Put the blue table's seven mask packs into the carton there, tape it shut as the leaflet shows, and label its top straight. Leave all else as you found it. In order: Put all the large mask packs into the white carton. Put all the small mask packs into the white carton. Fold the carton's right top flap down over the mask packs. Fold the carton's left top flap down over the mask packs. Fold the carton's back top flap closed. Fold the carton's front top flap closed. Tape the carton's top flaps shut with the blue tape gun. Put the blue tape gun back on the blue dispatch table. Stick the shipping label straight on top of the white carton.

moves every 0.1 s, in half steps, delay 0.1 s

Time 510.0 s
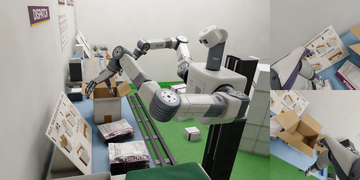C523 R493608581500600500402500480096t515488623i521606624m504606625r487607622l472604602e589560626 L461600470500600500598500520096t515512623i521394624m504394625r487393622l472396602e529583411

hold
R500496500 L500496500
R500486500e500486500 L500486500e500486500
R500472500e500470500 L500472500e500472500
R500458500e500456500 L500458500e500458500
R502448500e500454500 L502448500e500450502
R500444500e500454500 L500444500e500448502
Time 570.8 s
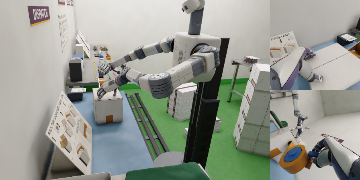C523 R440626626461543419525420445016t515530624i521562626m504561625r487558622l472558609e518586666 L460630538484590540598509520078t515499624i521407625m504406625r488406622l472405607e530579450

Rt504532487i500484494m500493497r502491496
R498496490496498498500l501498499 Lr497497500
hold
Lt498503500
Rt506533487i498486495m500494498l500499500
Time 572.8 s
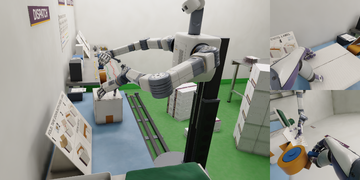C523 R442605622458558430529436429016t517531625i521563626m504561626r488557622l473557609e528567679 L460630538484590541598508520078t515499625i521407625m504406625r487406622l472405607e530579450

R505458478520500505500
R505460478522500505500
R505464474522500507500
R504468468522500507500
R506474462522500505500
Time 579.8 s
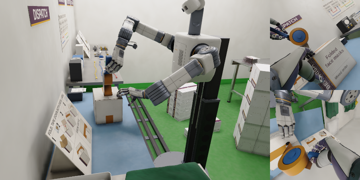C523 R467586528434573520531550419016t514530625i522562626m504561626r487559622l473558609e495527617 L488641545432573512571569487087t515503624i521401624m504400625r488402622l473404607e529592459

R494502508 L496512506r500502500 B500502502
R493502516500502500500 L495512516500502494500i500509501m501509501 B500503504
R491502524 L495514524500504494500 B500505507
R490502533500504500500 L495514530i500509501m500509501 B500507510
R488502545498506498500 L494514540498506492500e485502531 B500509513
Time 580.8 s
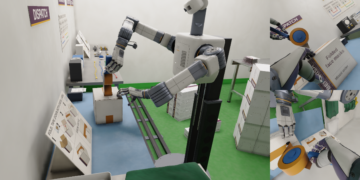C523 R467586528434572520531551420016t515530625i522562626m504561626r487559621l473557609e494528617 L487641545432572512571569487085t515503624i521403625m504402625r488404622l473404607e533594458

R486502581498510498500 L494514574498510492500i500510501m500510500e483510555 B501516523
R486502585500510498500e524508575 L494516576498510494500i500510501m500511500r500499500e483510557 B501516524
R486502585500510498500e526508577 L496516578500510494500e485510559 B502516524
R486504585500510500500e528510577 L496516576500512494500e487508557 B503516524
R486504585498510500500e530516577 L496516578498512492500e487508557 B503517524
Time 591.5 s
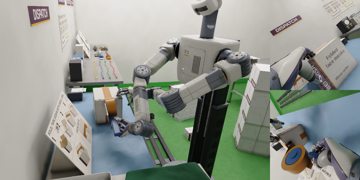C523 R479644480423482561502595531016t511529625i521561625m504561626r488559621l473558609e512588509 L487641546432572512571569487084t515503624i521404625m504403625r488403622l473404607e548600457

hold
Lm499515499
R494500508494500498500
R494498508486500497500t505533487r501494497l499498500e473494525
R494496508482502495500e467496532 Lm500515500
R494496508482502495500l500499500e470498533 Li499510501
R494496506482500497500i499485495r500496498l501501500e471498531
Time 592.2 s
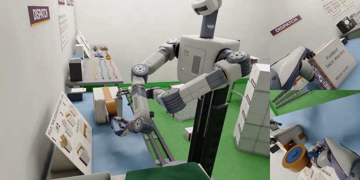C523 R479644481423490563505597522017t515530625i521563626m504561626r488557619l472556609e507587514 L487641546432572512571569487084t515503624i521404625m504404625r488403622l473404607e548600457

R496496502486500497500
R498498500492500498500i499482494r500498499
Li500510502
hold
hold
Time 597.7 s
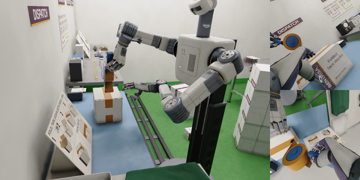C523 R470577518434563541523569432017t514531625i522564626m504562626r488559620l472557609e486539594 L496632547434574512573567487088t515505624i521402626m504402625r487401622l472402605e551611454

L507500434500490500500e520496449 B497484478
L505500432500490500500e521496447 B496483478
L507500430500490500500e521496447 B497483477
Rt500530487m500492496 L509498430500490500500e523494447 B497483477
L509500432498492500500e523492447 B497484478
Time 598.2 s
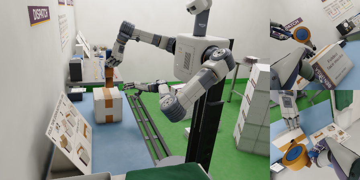C523 R467577538437563546517569430017t514531625i522564626m504562626r488559620l472557609e489539613 L496632547434574512573567487088t515505624i521402626m504402625r487401622l472402605e547610454

L509500432498492500500e524492449 B498484479
L509502434500490500500e524492451 B499484479
R500498498 L509500435500490500500e526492453 B498484479
L509500441500492500500e524492457 B498486481
L509500447500492500500e522492459 B499487483
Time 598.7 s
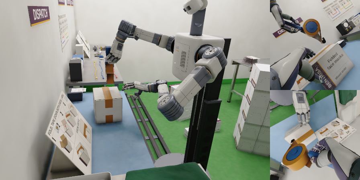C523 R465577556441563551512569429017t514531625i522564626m504562625r488559620l472557609e493538629 L496632547434575512573567487088t515505624i521402626m504402625r487401622l472402605e545608454

L508500452500492500500 B500488484
L506500454500494500500 B500489485
Rt501530487m500492497 L506500464500496500500 B500491488
L507500470500496500500 B500493490
L507500476 B499494492
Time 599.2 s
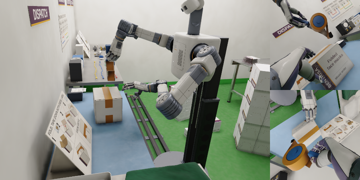C523 R464577569444563554508569428017t515531625i522564626m504562625r488558620l472557609e496538639 L496632547434575512573567487088t515505624i521402626m504402625r487401622l472402605e543606455

L503500482500498500500 B499496494
L504498490500498500500
hold
L500500498
hold
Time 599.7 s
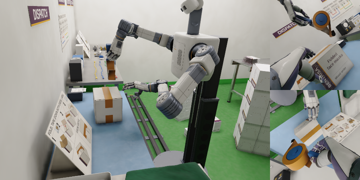C523 R464577573444563555507569428017t515531624i522564626m503562626r488558620l472557609e497538642 L496632547434575511574567487088t515505624i521402626m504402625r487401622l472402605e543606455

hold
hold
hold
hold
hold
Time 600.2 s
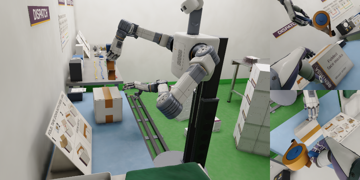C523 R464577572444563555507569428017t515531624i522564626m503562626r488558620l472557609e497538642 L497632547434575511573567487088t515505624i521402626m504402625r487401622l472402605e544606455

hold
R488518539480506499500
R476540577460512498500
R465554608446518499500
R467554610444518499500
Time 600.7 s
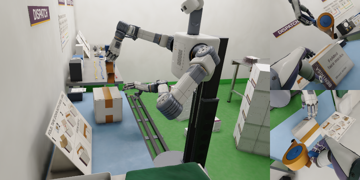C523 R460584583448574543503552415017t515531624i522564626m503562626r488558620l472557609e504547659 L497632547434575512574567487088t515505624i521402626m504402625r487401622l472402605e544606454

R467554606444516499500
R469554600444516499500
R467554598446516499500
R467556602444516499500
R467556604444516499500
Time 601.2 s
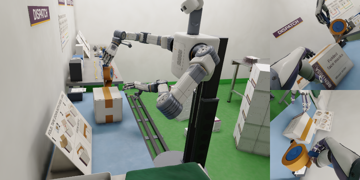C523 R452598607454588510490506401016t515531624i522564626m503562626r488558620l472557609e531560684 L497632547434575512573567487088t515505624i521402626m504402625r487401622l472402605e544606454

R469556604446518499500
R469554600448516498500r500495498
R471552596448516498500
R468552594448516498500
R470554594450516498500e508528500
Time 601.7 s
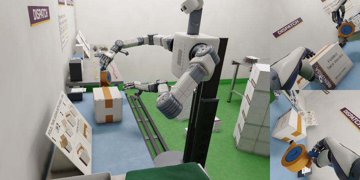C523 R445612630455586476476463410016t515531624i522563626m503561626r488559620l472557609e544563691 L497632547434575512573567487088t515505624i521402626m504402625r487401622l472402605e544606455

R471556596448516498500e496544494
R470556594446516499500e483556487
R472554587444518501500e473564479
R480554575444518501500t503531488r501494497e471570471
R493552554448524495500e485558479
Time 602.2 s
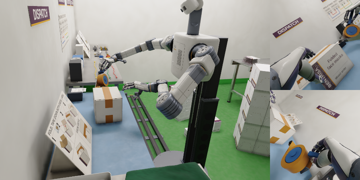C523 R437626652450569448465429440016t514530625i522562626m503561625r488559620l472557609e540576687 L496632547434575511573567487088t515505624i521402626m504402625r487401622l472402605e543606455

R505544530457534486500
R516536505463540480500
R525532489465542478500
R531532480463542478500
R531530478465542478500
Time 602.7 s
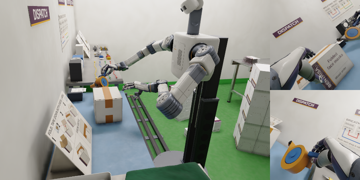C523 R441636654442559445440422480016t513530625i522562625m503561625r488559620l472557609e546580689 L497632547434575511573567487088t515505624i521402626m504402625r487401622l472402605e544606455

R531532478463542478500t505532487i498486495m501494498r500495498
R531530478463542478500
R531532478463542478500
R531530478465542480500
R531532478465542478500
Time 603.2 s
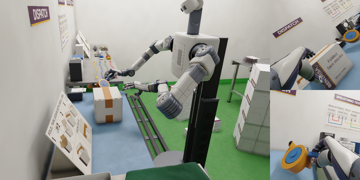C523 R448644649434556450427436525017t513530625i521562625m504561626r488559620l472557609e553580690 L497632547434575511573567487088t515505624i521402626m504402625r487401622l472402605e544606455

R531532478465542478500
R529532481463542478500
R531532480463542480500
R531532480465544480500
R529532479465544478500e499532488
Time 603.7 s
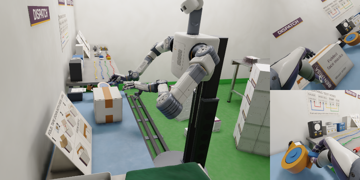C523 R455653645428556459434463566017t513530625i521562625m504561626r488559620l472557609e555586689 L497632547434575511573567487088t515505624i521402626m504402625r487401622l472402605e544606455

R527534479465542478500t506532487m500493497r501494497l501499500e497534486
R525532481465540480500e497534486
R519534485473530485500
R512534491
R506536496
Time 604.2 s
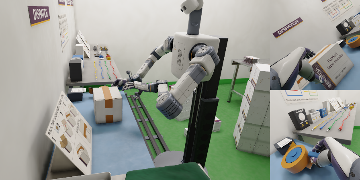C523 R460662641426559467453489587016t514530625i521562626m504561626r488559620l473557609e555594686 L497632547434575511573567487088t515505624i521402626m504402625r487401622l472402605e543606455

R504538500t506530488i500486495r500495498
R502530498498500500500t503515496i500493498m500497499r500498499
R502514500t500499500i500501500m500501500r500501500
Rt499498500i499502500m500502500r500503500l500503500
Rt499496500i500503500m500504500r500505500l500505500
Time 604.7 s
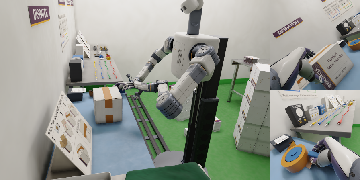C523 R461667641426559467453490587021t514528625i521565626m504563626r488560620l473557609e555598684 L497632547434575511573567487088t515505624i521402626m504402625r487401622l472402605e543606455

Rt500490499i500510499m500511499r500511501l499516500
Rt501489499i500512499m500512499r500513501l500517500
Rt501493500i500507500r500510501l500513500
Rt501498500l500507500
hold
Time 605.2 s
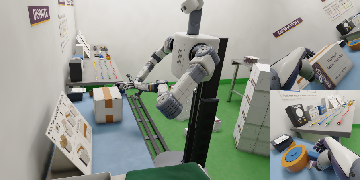C523 R461667641426559467453490587043t515518624i521575626m504575625r488575621l472577610e555598684 L497632547434575511573567487088t515505624i521402626m504402625r487401622l472402605e543606455

hold
hold
hold
Rr500501500
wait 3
R500472498
R500444498
R496430498502498502500
R492440496508494504500t500501500i500499500r500499501l500498500
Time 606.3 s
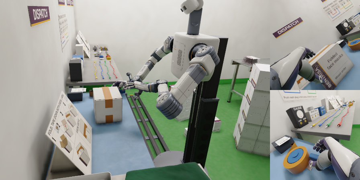C523 R461661641426559467453490587042t515518624i521575626m504575625r488576621l472578610e555593686 L497632547434575511573567487088t515505624i521402626m504402625r487401622l472402605e543606455

R480458493522486507500t500506499i500496499m500499500
R469474487535478510500t500503500i500498500m500497500r500498500l500498500
R463484484543474512500t501507499i500496499m500498500
R461488484545472512500t500500501i500499500m500497500r500498500l500498500
R461488484545472512500t500505500i500497500m500499500
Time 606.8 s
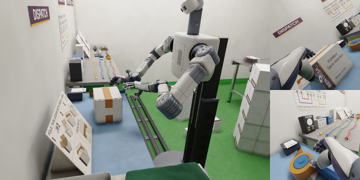C523 R455652638427561470442466574033t515524624i521571625m504573625r488574621l472576610e552592686 L497632547434575511573567487088t515505624i521402626m504402625r487401622l472402605e543606455

R463490484545472512500t500499501i500500501m500498501r500498500l501498500
R463490484543472512500t500505499i500498500m500499500
R463490484543472512500t500499500i500499500m500498500r500498500l500498500
R461488486543474514500r500498500
R463490484545474514500m501500500r500498500l500498500
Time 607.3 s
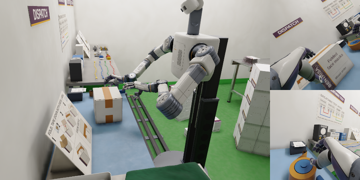C523 R445650634427564476433438540029t515526624i521569625m504571625r488571622l472573610e549594684 L497632547434575511573567487088t515505624i521402626m504402625r487401622l472402605e543606455

R463490484545472512500t500505500i500498500m500499500r500498500
R461490484545472512500t500502500m500497500r500498500l500498500
R457494486543474512500t500507498i500496499m500497499
R451500484541474512500t500500501i500498500m500497500r500498500l500498500
R437510483526482507500t500505500i500497500m500499500e461522470
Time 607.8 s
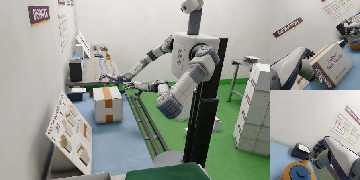C523 R435648631425563483436423498022t515530623i521566625m504568625r488568622l472570610e544596681 L497632547434575511573567487088t515505624i521402626m504402625r487401622l472402605e543606455

R423522482512492503500t500499501i500499501m500498501r500497500l500497500e452536454
R409534478t500506498i500497499m500498499r500498500e443548437
R409536480t500498500i501500500m500498500e441546431
R437524487i500501500
R476510495
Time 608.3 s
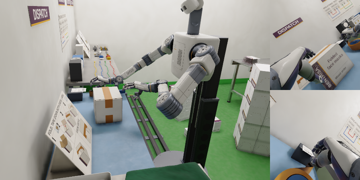C523 R415655626424563484438422487018t515531624i521564625m504565625r488565622l472567610e531605668 L497632547434575511573567487088t515505624i521402626m504402625r487401622l472402605e544606455

hold
hold
hold
hold
R484506497
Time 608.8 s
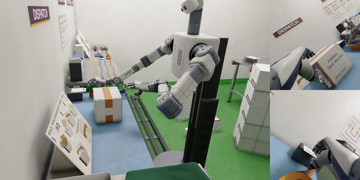C523 R414655626424563484438422487020t515529624i521565625m504565625r488565622l472567610e531605667 L497632547434575511573567487088t515505624i521402626m504402625r487401622l472402605e543606455

R470512493
R462514492
R462512492
R466506494
R470504493
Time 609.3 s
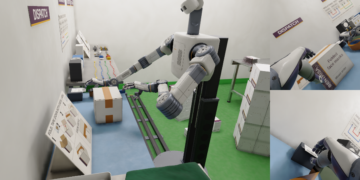C523 R407658624424563484438422487020t515529624i521565625m504565625r488565622l472567610e524607660 L497632547434575511573567487088t515505624i521402626m504402625r487401622l472402605e544606455

R482502497
hold
hold
R500498500t500504500i500496500m500495500r500495500l500494500
hold
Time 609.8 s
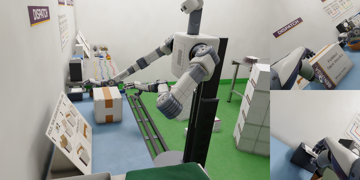C523 R404658624424563484438422487019t515530624i521564625m504563625r488564622l472566610e523607658 L497632547434575511573567487088t515505624i521402626m504402625r487401622l472402605e543606455

Rt500504500i500495500m500495500r500495500l501493499
Rt500503500i500495500m500495500r500495500l501493499
Rt500503500i500495500m500495500r500495500l500494500
Rt500503500i500495500m500495500r500495500l500496500
Rt500504500i500495500m500495500r500495500l500497500
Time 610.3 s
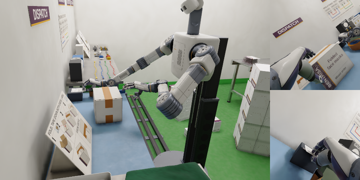C523 R404658624424563484438422487006t515535624i521556625m504556626r488556622l472555609e523607658 L497632547434575511573567487088t515505624i521402626m504402625r487401622l472402605e544606455

Rt499502500i500495500m500499500r500495500
Rt500502499i500499499m500498499r500495500l500497500
Rt500506498i500498498m500497498
Rt501509497i500497498
Rr500498499
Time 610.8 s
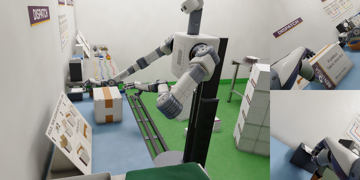C523 R404657624424563485439422487002t515536624i521553624m504554626r487551622l472552609e523607658 L497632547434575511573567487088t515505624i521402626m504402625r487401622l472402605e544606455

Rr500497499l500499500
Rm501496498
Rr501496498
hold
R500500502
R504492502
R508482502
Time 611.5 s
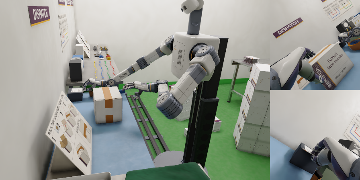C523 R404657624424563484439422487000t516538623i521553625m505554625r487551622l472551609e523607659 L497632547434575511573567487088t515505624i521402626m504402625r487401622l472402605e544606455

R514472503m500498499
R516462503i500497499r500499500
R516456503t500504499e518482533
R516448499
R520440495
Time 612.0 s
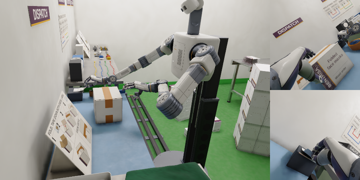C523 R407649624424563485438422487000t516540623i521553625m505552624r488549621l472551609e527604666 L497632547434575512573567487088t515505624i521402626m504402625r487401622l472402605e543606455

R522430491r500499500
R525422485i499497499
R527426479500492500500
R529436475502480498500
R527448473502468498500t501504499
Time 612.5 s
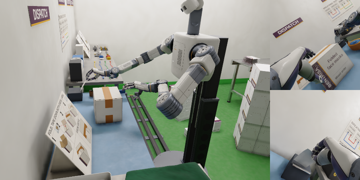C523 R413632621424563482439422485000t515540623i520553625m505552624r488548621l472551609e532596675 L497632547434575512573567487088t515505624i521402626m504402625r487401622l472402605e543606455

R525456471502464498500e513476521
R525464469502464496500e507476516
R523470471502468496500i500496499e495464514
R521472473502470496500e487444517
R521474473502470496500r500499500l500499500e475426515
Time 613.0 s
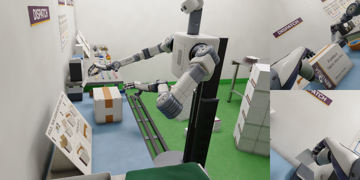C523 R419622613434566464443424467000t516540623i520553625m505552624r488548621l472551609e532587679 L497632547434575511573567487088t515505624i521402626m504402625r487401622l472402605e544606455

R523466471502464496500e471414511
R527464469502460496500e470416505
R530464467502458496500
R530466465504460494500
R532466462504460494500
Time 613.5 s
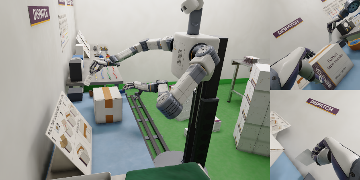C523 R426614605449568447454427450000t516540623i521552625m505552624r488547621l472550609e526569680 L497632547434575511573567487088t515505624i521402626m504402625r487401622l472402605e543606455

R534470456502458494500
R542480450500458496500
R547488442498458498500
R555496437496460500500
R559500431494460500500
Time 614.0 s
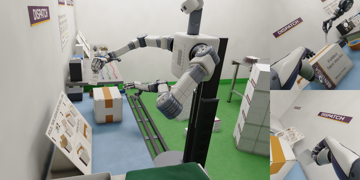C523 R437609593472570434472428436000t516540623i521552625m505552624r488547621l472550609e520564677 L497632547434575511573567487088t515505624i521402626m504402625r487401622l472402605e543606455

R559504431494460500500
R561504429494458500500e467500470
R561502429494458500500
R559502429494460500500
R559502429494460500500
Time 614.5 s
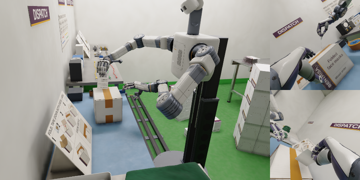C523 R453609575496566425495425434000t516540623i521552625m505552624r488547621l472550609e512565670 L497632547434575511573567487088t515505624i521402626m504402625r487401622l472402605e543606455

R561502429494460500500
R559502429496460500500
R549504442496468500500
R526502467498482500500
hold
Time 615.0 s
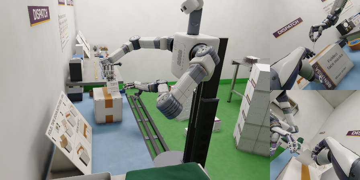C523 R467610559519563425516422439000t516540623i521552625m505552624r488547621l472550609e505567660 L497632547434575511573567487088t515505624i521402626m504402625r487401622l472402605e543606455

hold
hold
R500508506498504504500
R500516508498508508500m499499501
R502522510
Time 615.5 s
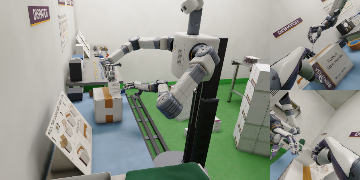C523 R468611559518563424517422439000t516540623i521552625m504552625r488547621l472550609e506568661 L497632547434575511573567487088t515505624i521402626m504402625r487401622l472402605e543606455

R500524510
R497528514i500495498m500498499r500499500
R493532518t501505499l500499500 L496502500
R495532520e498508496 L474504503
R495534522i500496499 L450506506500502500500
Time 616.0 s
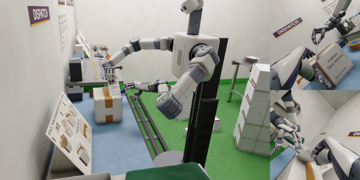C523 R467617563515563424517423439000t516540624i521552625m503552626r488546622l472549609e506571661 L496632547434575511573567487088t515505624i521402626m504402625r487401622l472402605e543606455

R495534520 L434508509
R495538518500500500500 L432512507500502500500e480482509
R497538514 L448518506
R497536512 L466522504
R498524508 L486530503
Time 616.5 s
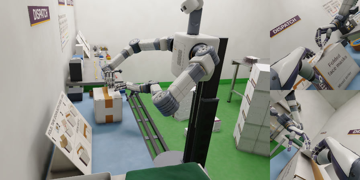C523 R466626567515563424517422439000t516540624i521552625m503552626r488546621l472549609e506575660 L482635549435575512573566486088t515505624i521402626m504402625r487401622l472402605e539604457

Rt501506498i499495498m501497499 L494532502
L498536502
L498532500e504510504
L500522500500502500500e500502502
Li500503500
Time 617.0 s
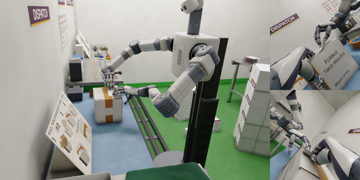C523 R466628568515563424517422439000t516540624i521552625m504552626r487547622l472549609e506575660 L481641549434574513572568486091t515505624i521398625m504399625r487401621l472402605e541606458

Rm500498500r501498499 Li500505501m500504501
Li500506501m500505501
L498512500i500507501m500506501r500502500
Rt500503499i500498499m500499499r500499499 Li500507502
Rt500501500i500501500m500500499r499500500 Li500508502m500507501
